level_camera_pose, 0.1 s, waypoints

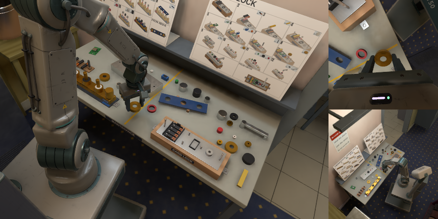R -49 673 606, 0 100 0, -86 0 -50, 49. Base. Camera 745, 8 75 66, 99 -11 0
R488668402500600500414500450049 B500500500

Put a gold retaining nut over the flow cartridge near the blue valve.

R482657406500600500434500425039
